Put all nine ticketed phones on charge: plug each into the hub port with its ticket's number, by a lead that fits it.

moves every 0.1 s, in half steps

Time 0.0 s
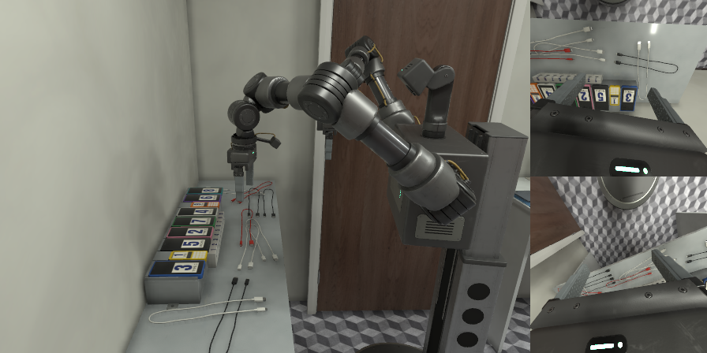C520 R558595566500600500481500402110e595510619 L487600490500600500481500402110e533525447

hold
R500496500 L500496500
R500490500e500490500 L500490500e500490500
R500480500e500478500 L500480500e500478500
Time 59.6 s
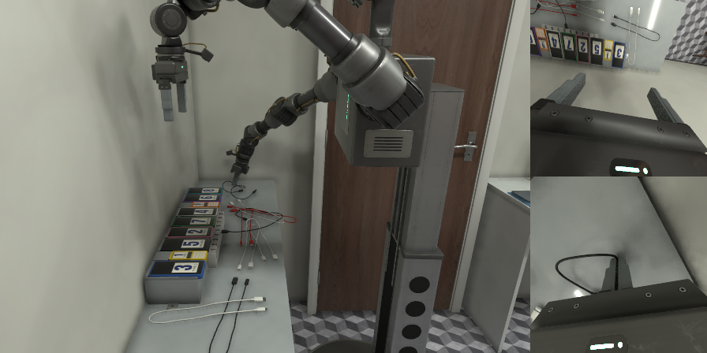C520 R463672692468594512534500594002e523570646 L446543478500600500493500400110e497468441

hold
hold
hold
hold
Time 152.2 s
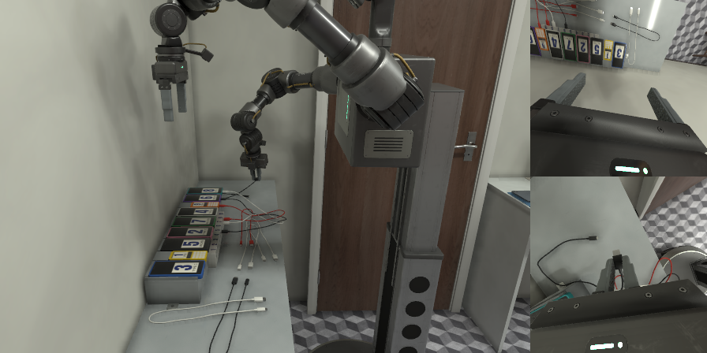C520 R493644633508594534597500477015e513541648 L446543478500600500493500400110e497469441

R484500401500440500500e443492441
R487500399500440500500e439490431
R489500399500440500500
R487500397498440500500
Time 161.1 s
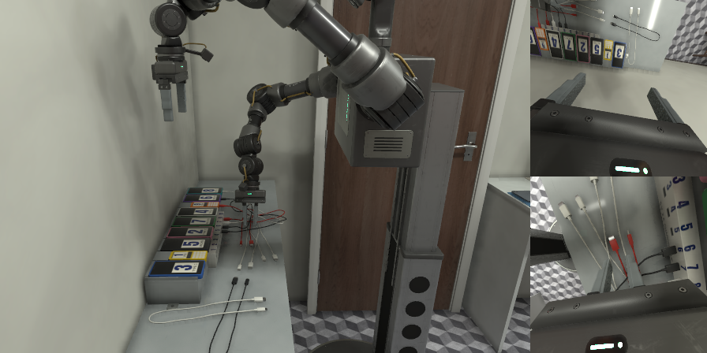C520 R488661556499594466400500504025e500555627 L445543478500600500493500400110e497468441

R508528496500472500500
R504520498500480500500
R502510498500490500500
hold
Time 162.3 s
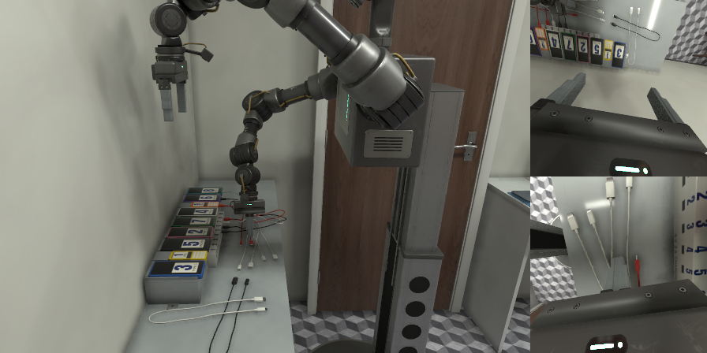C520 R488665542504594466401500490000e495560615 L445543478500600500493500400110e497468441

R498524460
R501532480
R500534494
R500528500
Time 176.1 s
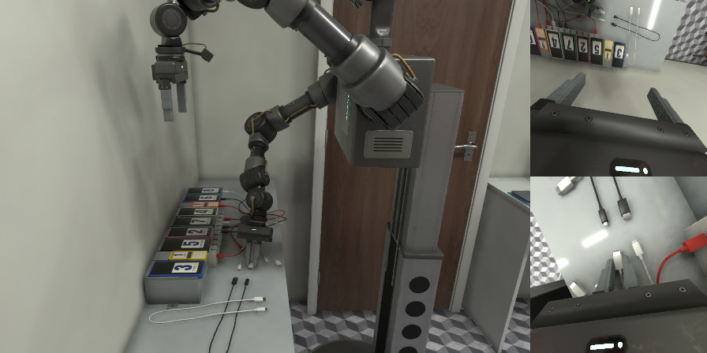C520 R489673510487586451403500526015e498578597 L446543478500600500493500400110e497469441

R500450500500522500500
R494438502500538500500e491478516
R490442508500550500500e494486508
R485452517500558500500
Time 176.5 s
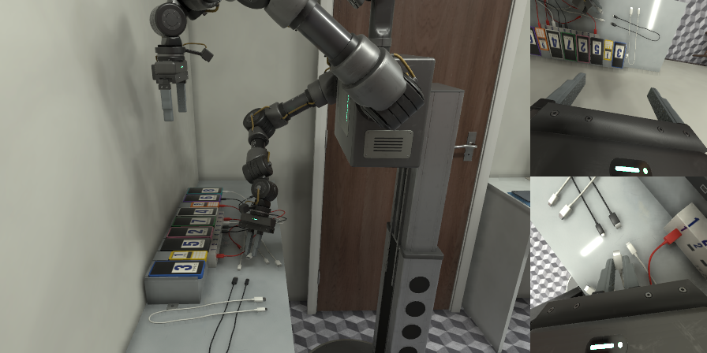C520 R488662511476586456413500549015e497574599 L446543478500600500493500400110e497469441

R479466531500560500500
R472480543500562500500
R466494546500562500500
R462508542502562500500
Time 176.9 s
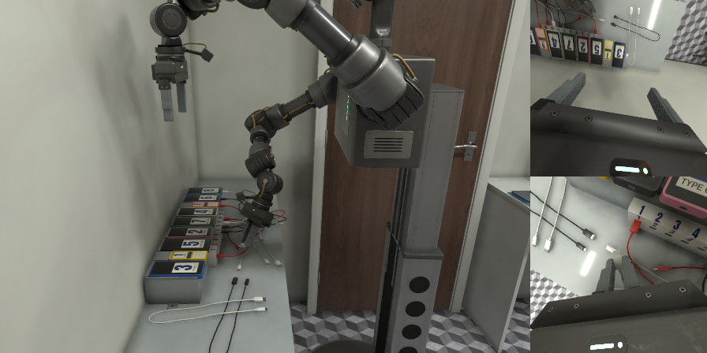C520 R483657519459586471443501582015e498577601 L445543478500600500493500400110e497469441

R462520532502560500500
R463530520502558500500
R463536510500554500500
R466534504500546500500
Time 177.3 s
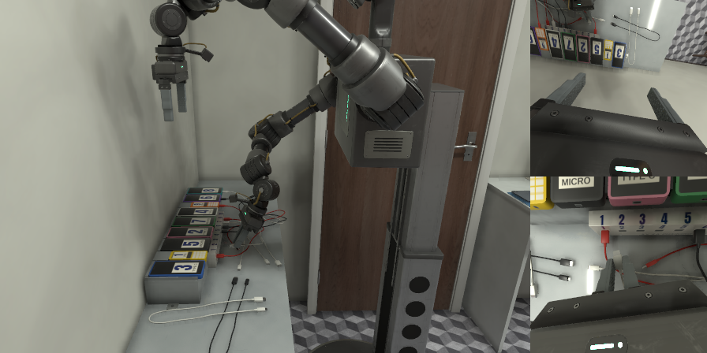C520 R475663524451587491482500598015e502585595 L445543478500600500493500400110e497469441

R468528505500536500500
R470516503500522500500
R472506501
R482502499500502502500
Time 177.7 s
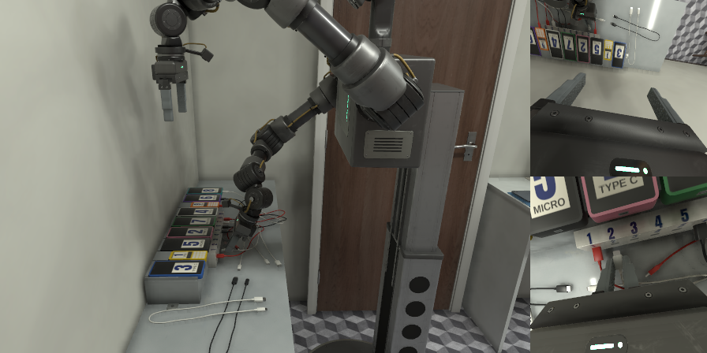C520 R468667525450587500500500600015e503588589 L445543478500600500493500400110e497469441

hold
hold
hold
R498498500
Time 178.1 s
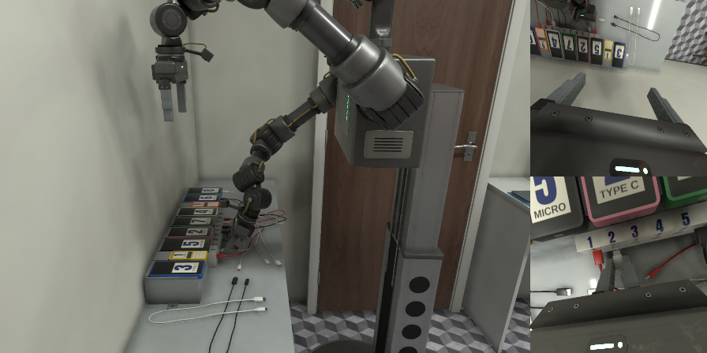C520 R467667525449586500500500600015e503588589 L446543478500600500493500400110e497469441

R494498500
R492498500
R490500500
R488500499
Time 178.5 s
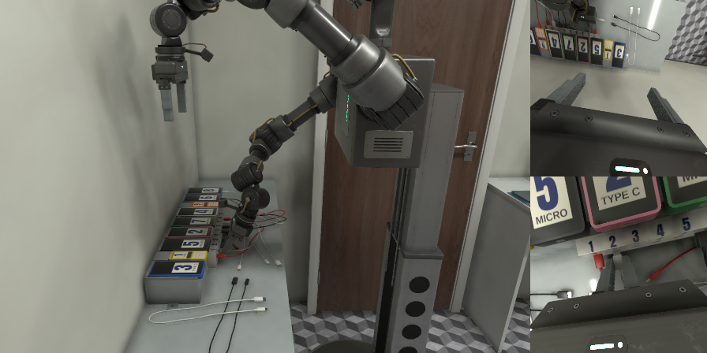C520 R465667525450586500500500600015e503587588 L445543478500600500493500400110e497469441

R484500499
R480498501500500500500
R474498501
R470498501
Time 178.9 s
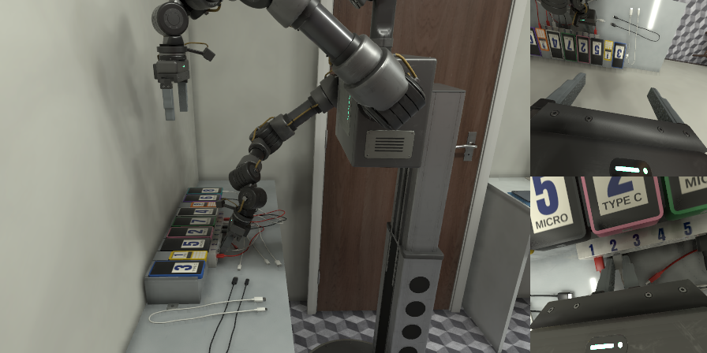C520 R464667525452587499499500600015e502586588 L446542478500600500493500400110e497469441

R466498500
R472498501
R476498501
R488498501
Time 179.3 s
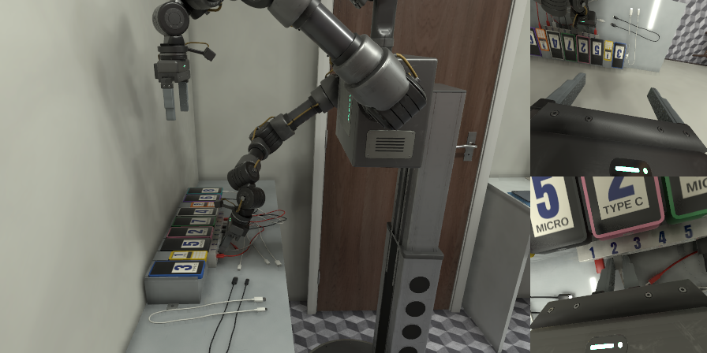C520 R463667525452588500499500600015e502586587 L447542478500600500493500400110e497469441

R502498500
R506498500
hold
R504498500
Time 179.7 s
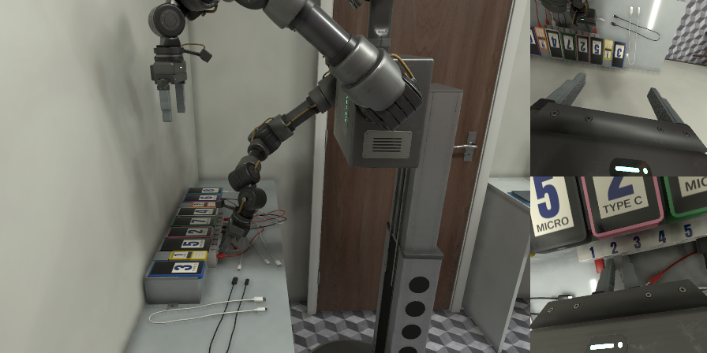C520 R463667525450587500500500600015e502586588 L445543478500600500493500400110e497469441

hold
R502498500
hold
hold
hold
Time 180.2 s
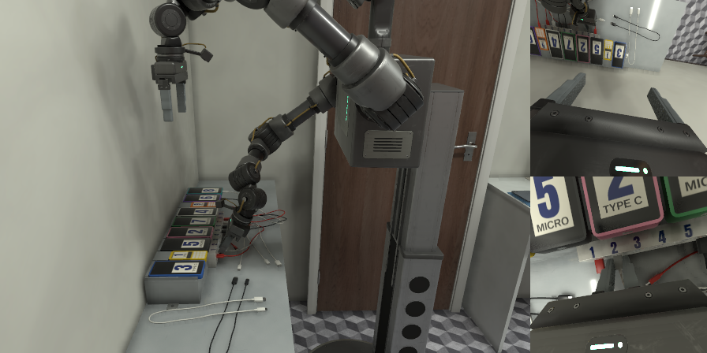C520 R463667525450587500500500600015e502586588 L445543478500600500493500400110e497469441

R502498500
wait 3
R502498500500500500510
hold
hold
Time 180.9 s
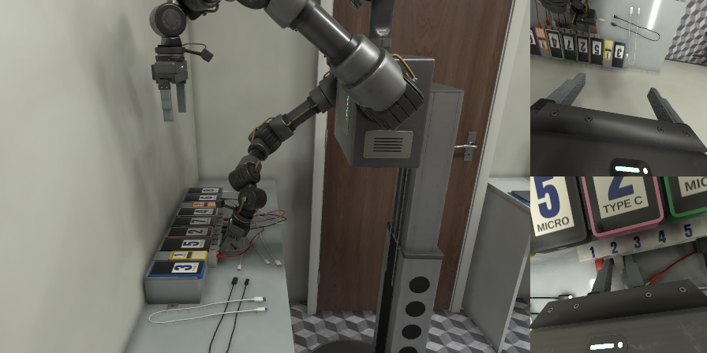C520 R463667525450587500499500600025e502586588 L445543478500600500493500400110e497469441

hold
hold
R508486500500496500500
R522460501500492500500
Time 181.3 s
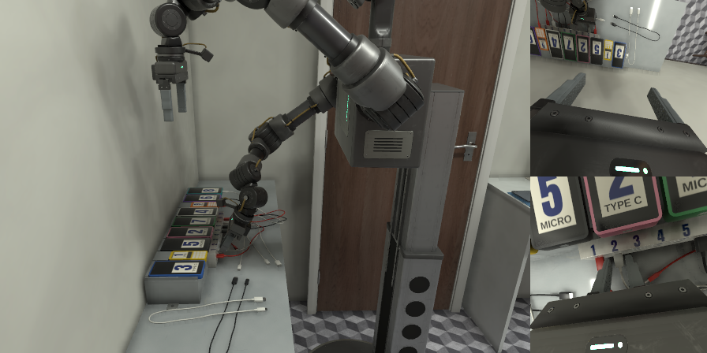C520 R465665525450587499498500600025e502586589 L445543478500600500493500400110e497469441

R536438498500476500500
R546432494500458500500
R554438496502446498500
R564452497502440496500
